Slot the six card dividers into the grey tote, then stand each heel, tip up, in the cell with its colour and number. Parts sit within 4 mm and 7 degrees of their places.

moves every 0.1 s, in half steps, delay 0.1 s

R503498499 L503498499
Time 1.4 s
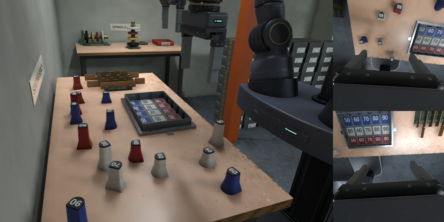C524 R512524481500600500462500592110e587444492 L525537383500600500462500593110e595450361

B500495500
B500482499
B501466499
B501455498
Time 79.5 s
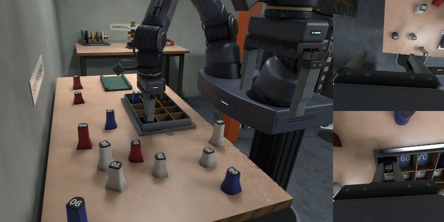C524 R497582418499600500466500594027e517468469 L550537346500600500465500594110e607444389

hold
R501496503
R501488503
R501480503
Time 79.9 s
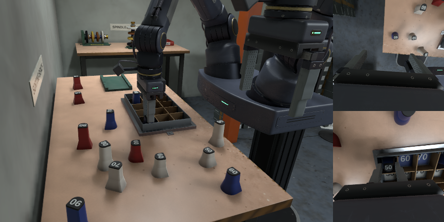C524 R497582418500600500466500594033e517468469 L550537346500600500465500594110e607445389

R501476503
R496474505500496500509
R483484516500486500500
R462494528500472500500
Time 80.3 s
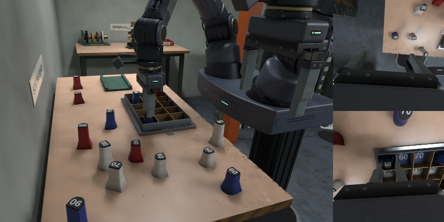C524 R496577418500600501464499593033e518466471 L550537346500600500465500594110e607444389

R436498545500452500500
R417498558500438500500
R406500567500428500500
R400500571500424500500
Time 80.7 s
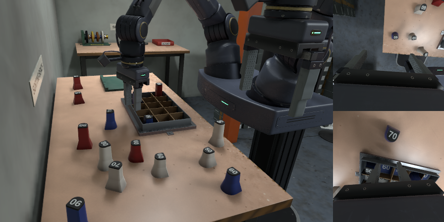C524 R481577428500600500432500573042e509467480 L550537346500600500465500594110e607444389

R398498573500424500500
R403498570500426500500
R401500570499424502500
R401500570499422502500
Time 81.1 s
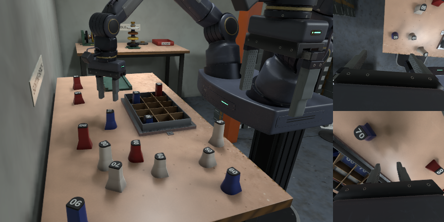C524 R459577443500600500403500525042e498474494 L550537346500600500465500594110e607444389

R403498568500424500500
R403498570500424500500
R411500562500432500500
R427500553499444502500
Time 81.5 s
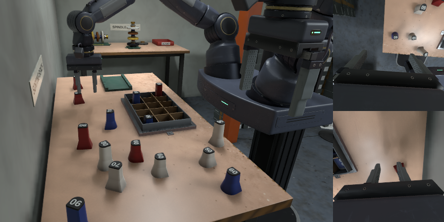C524 R435577459501600500407500464042e488486507 L550536346500600500465500594110e607444389

R454500534499462502500
R476498518500480500500
R492498506500492500500
hold
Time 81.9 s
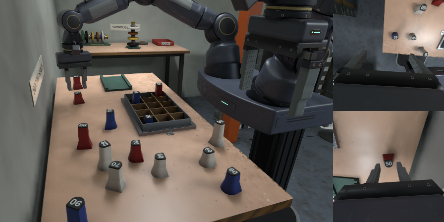C524 R428577464501600500415500448042e486490508 L550536346500600500465500594110e607444389

hold
hold
R502506501501498503500
R502512501501496503500
R502518501502496501500
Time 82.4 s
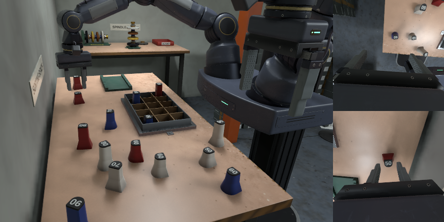C524 R428578464500600500415500447042e486490508 L550536346500600500465500594110e607444389

R501522503
R501516503500498500500
R501510503500498500460e494512505
R502504501500500500460
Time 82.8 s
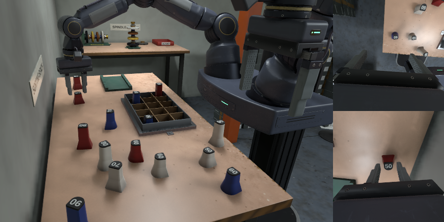C524 R428582464500600501416500445042e485492508 L550537346500600500465500594110e607444389

R502500501500500500460
hold
R502498501500500500472
hold
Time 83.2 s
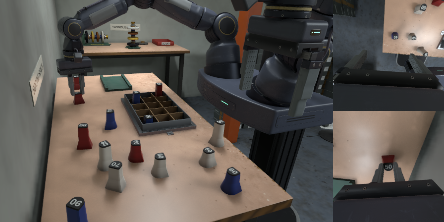C524 R428583464500600501417500445024e485493508 L550537346500600500465500594110e607444389

R500496500
R502490501
R507478498499502502500
R519460493499510502500
R536450486500520500500
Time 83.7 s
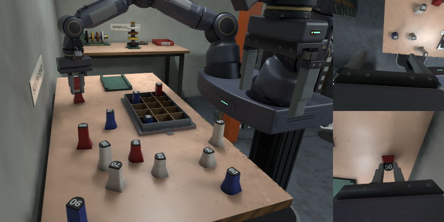C524 R428581464499600501416500446023e486492508 L550537346500600500465500594110e607444389

R562460475498534499500
R586476466498546499500
R600490462501554498500
R605496459501558498500
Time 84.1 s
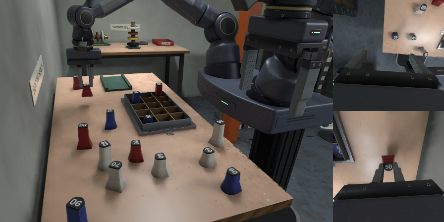C524 R443573458499600500404499472023e493477508 L550536346500600500465500594110e607444389

R607498458500560500500
R610498457500562500500
R610498457498562499500
R610498457498562499500
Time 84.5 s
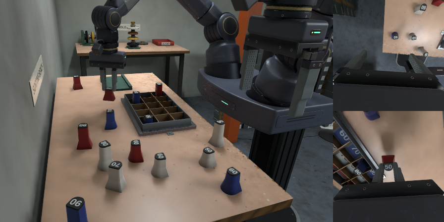C524 R463573450499600501401499510023e500469503 L550536346500600500465500594110e607444389

R607498458500560500500
R605498457500560500500
R607500458498560499500
R605500457498560499500
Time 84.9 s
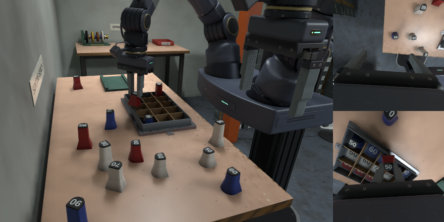C524 R487573440499600501415499553023e510461493 L550537346500600500465500594110e607444389

R607498458498560499500
R603498459501558498500
R593498464501552498500
R572500472500540500500
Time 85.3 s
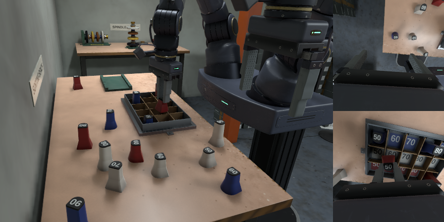C524 R510573431499600500446499584023e523456482 L550537346500600500465500594110e607444389

R547498483498528499500
R525498493498514499500e508500494
hold
hold
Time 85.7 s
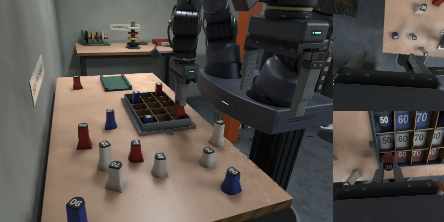C524 R521573427500600500465500594023e529455477 L550537346500600500465500594110e607444389

R501498503500500500500
hold
hold
R500504500
R500510500
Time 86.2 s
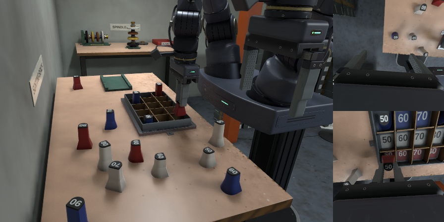C524 R521573427500600500466500594023e529455477 L550537346500600500465500594110e607444389

R499520502
R501528503
R501532503
R501530503
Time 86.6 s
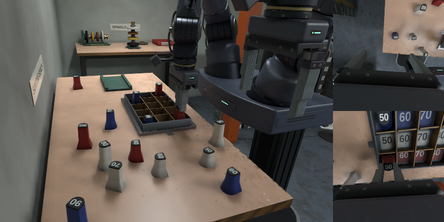C524 R521579426500600500466500594023e528458473 L550537346500600500465500594110e607444389

R499520502
R499512502500500500510
hold
hold
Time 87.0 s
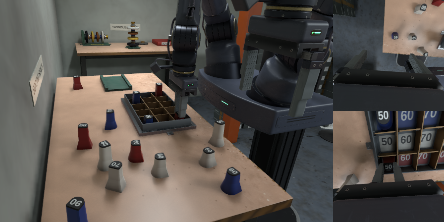C524 R521582426500600501466499594023e527459471 L550537346500600500465500594110e607444389

hold
R502498501
R502490501
R501480503
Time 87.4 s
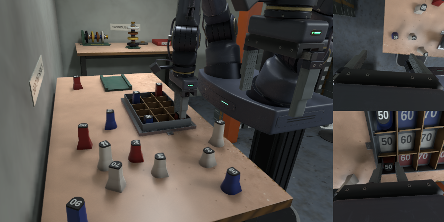C524 R521582426500600501466499594033e527459471 L550537346500600500465500594110e607444389

R501462504
R496450505500498500509
R478458516500490500500
R456476534500478500500
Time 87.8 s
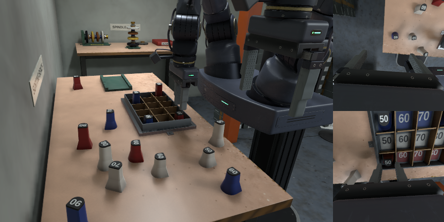C524 R520574427500600500464500593033e529456476 L550537346500600500465500594110e607444389

R431490554500464500500
R411496569500452500500
R398500577500448500500
R396500577500446500500
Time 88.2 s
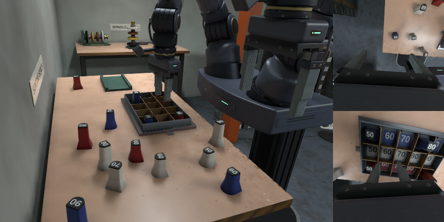C524 R504572439500600500439500579042e521455487 L550537346500600500465500594110e607444389

R399498575500446500500
R399498575500446500500
R396500579499446502500
R399500575499446502500
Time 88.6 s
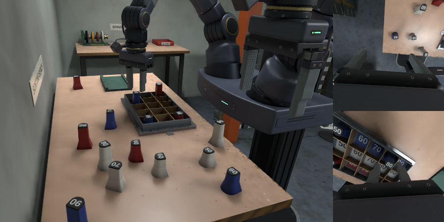C524 R481572455500600500413500549042e510459503 L550537346500600500465500594110e607444389

R401498576500446500500
R398500577502446501500
R399500575501446503500
R399498575499446502500
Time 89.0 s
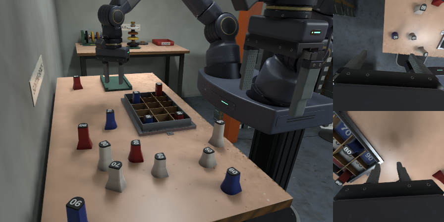C524 R458572471500600500401500511042e503465515 L550536346500600500465500594110e607444389

R398498577500446500500
R396500579500444500500
R397500575499446502500
R399498575499446502500
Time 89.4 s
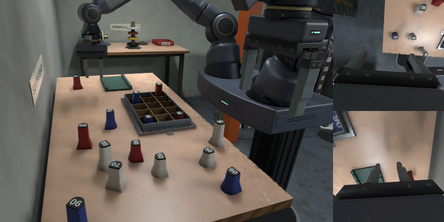C524 R435572487501600500404500471042e495476524 L550536346500600500465500594110e607444389

R408500568499450502500
R421504559501458503500
R445506542501470503500
R473504521500484500500
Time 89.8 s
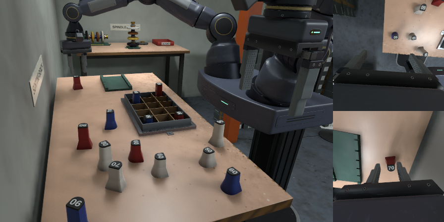C524 R417573501500600500419500441042e488490527 L550536346500600500465500594110e607444389

R489500507
R497498501501498503500
hold
hold
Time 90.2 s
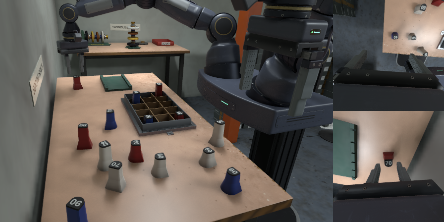C524 R414574503500600500422500437042e486493526 L550536346500600500465500594110e607444389

R500506500500502500500
R500516500500504500500
R503526499
R503526499500502500500
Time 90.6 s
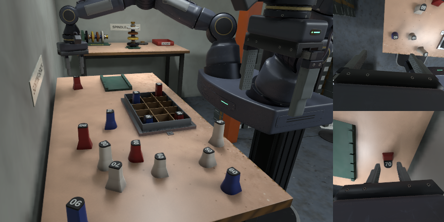C524 R414577503500600500421500438042e485495526 L550536346500600500465500594110e607444389

R502520501
R501512503500500500460
R502506501500500500460
R502500501499500502460
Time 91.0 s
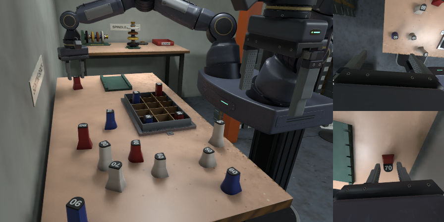C524 R414580503500600500421500438042e485497526 L550536346500600500465500594110e607444389

hold
R502498501500500500463
hold
R502498501
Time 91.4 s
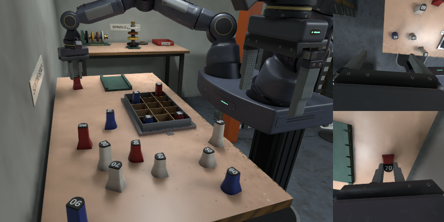C524 R414580503500600500421500439024e485497526 L550536346500600500465500594110e607444389

R502492501
R505480497500502500500
R518456491500510500500
R534438484500518500500
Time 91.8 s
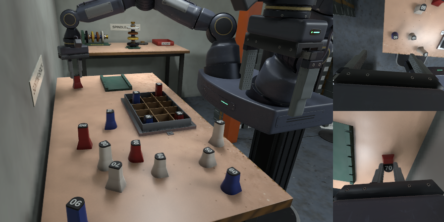C524 R415578502500600500420500440024e485496526 L550536346500600500465500594110e607444389

R560438470500532500500e536432513
R580452458500542500500
R593472450500550500500
R601488446498556499500
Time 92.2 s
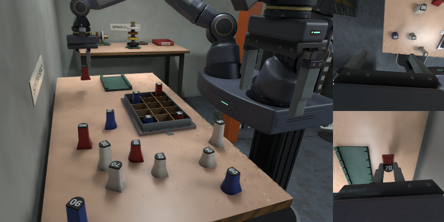C524 R428566495499600500408499462024e493481528 L550536346500600500465500594110e607445389

R603498446498556499500
R603500446499556497500
R601498446501556498500
R603498446500556500500
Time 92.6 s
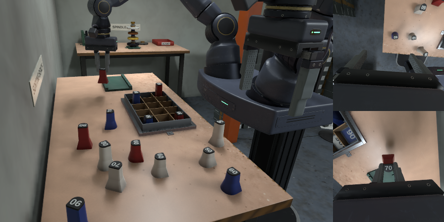C524 R450566483500600500400500503024e502468526 L550536346500600500465500594110e607445389

R603498446500556500500
R602498448499558497500
R601498446499558497500
R600498447500556500500
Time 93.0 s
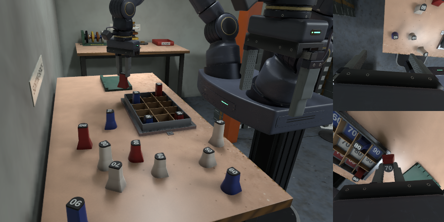C524 R472566472500600500410500544024e511459519 L550536346500600500465500594110e607445389

R603500446500556500500
R600502447500556500500
R598508447498556499500
R598514449498554499500
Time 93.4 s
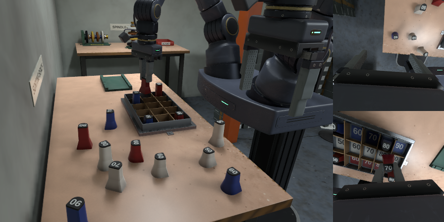C524 R494566460499600500435499576024e518453511 L550536346500600500465500594110e607445389

R585514457501546498500
R570514465501538498500
R544510478500526500500
R522504490498514499500
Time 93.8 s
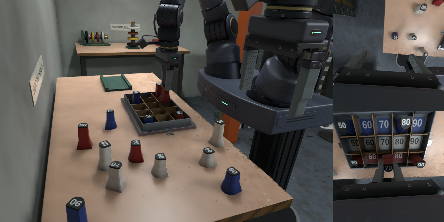C524 R511570452500600501462499593024e524450500 L550537346500600500465500594110e607445389

R507500498
hold
hold
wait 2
R502504501
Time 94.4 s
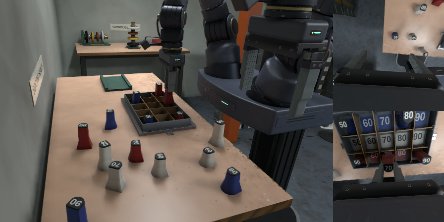C524 R512570451500600500466500594024e525450498 L550537346500600500465500594110e607445389

R500510500499500502500
R499520502
R501528503
R501532503
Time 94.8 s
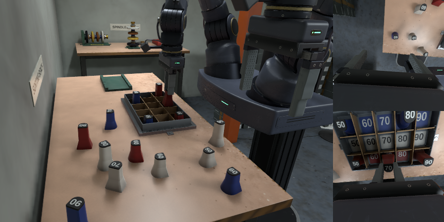C524 R512574451499600500466500594024e524451496 L550537346500600500465500594110e607445389

R501530503
R501520503
R502512501500498500510
R500506500
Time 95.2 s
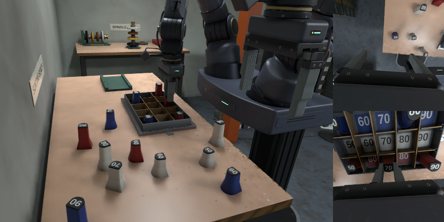C524 R512579451500600500465500594024e521454491 L550537346500600500465500594110e607445389

hold
hold
R501498503500500500540 L501500503500500500460
R501496503500500500540 L501504503500500500460
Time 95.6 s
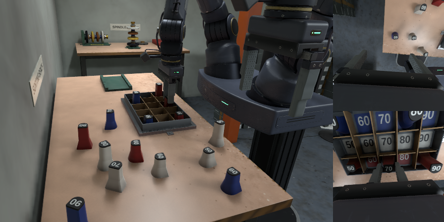C524 R512580451500600500465499594047e521454490 L550537346500600500465500594110e607445389

R501492503499500502540 L501512504500498500460
R502480501499500502540 L498532508500494500500
R502466501500500500537 L493552510500490500500
R499452502 L489570515500488500460
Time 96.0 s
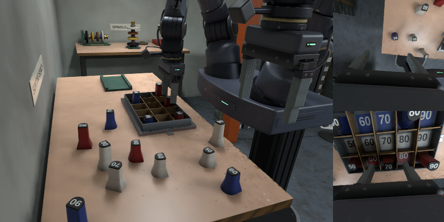C524 R512577451499600500465499594074e522453492 L550542347500600500463500593090e605445389

R498440508 L486584519499484502460
R491434529 L485590521499482502472
R484432552 L485590521500482500500
R472432581 L488586517500486500500
